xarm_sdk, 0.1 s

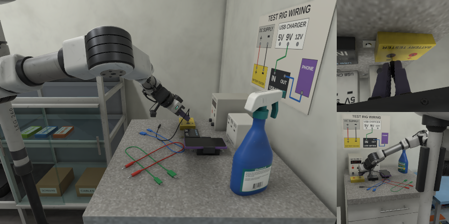R 766 360 54, 63 33 -70, -46 89 0, 9. Base. Camera 737 -463 373, -6 94 -34, 100 6 0
arm.set_servo_cartesian([766.3, 360.5, 54.4, -179.9, 45.2, -152.5])
arm.set_gripper_position(66)
base.move(0.0, 0.0, 0.0)

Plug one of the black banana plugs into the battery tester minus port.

arm.set_servo_cartesian([765.4, 360.1, 48.5, -180.0, 44.7, -152.6])
arm.set_gripper_position(0)
base.move(-0.1, -0.1, 0.0)
